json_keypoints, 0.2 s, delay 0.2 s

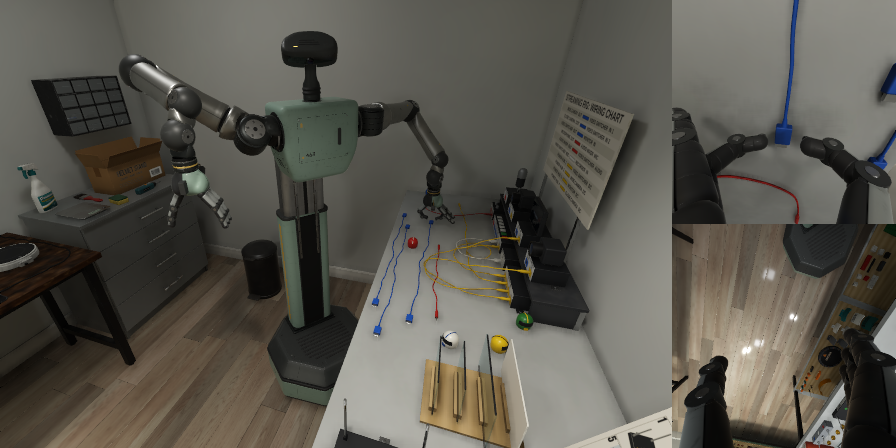R 269 -468 367, 0 0 -100, 42 91 0, 126, tips 0 -75 145, 23 74 147, 0 74 147, -23 74 147. L 133 589 29, -5 12 -99, -75 -66 -4, 32, tips 0 26 129, 23 -101 131, 0 -24 131, -23 -101 130. Base. Camera 1148 -525 764, -77 43 -46, 50 87 -2
{"right": {"points": [269.2, -468.6, 486.9, 237.9, -534.7, 366.9, 299.6, -402.3, 366.8], "thumb": [0.0, -75.3, 145.1], "index": [23.0, 73.7, 146.7], "middle": [0.0, 73.7, 146.7], "ring": [-23.0, 73.7, 146.7]}, "left": {"points": [138.9, 574.3, 147.9, 113.3, 571.1, 27.8, 152.3, 605.9, 30.0], "thumb": [0.0, 26.0, 128.6], "index": [23.0, -100.9, 130.8], "middle": [0.0, -24.0, 130.8], "ring": [-23.0, -101.4, 130.3]}, "base": [0.0, 0.0, 0.000]}

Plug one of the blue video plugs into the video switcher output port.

{"right": {"points": [269.1, -468.4, 486.9, 237.8, -534.6, 367.0, 299.6, -402.2, 366.8], "middle": [0.0, 73.6, 146.8], "ring": [-23.0, 73.6, 146.8]}, "left": {"points": [137.6, 582.1, 122.0, 111.7, 579.6, 2.0, 151.0, 613.1, 4.0], "thumb": [0.0, 26.8, 129.0], "index": [23.0, -103.3, 128.3], "middle": [0.0, -24.1, 130.7], "ring": [-23.0, -103.6, 129.1]}}
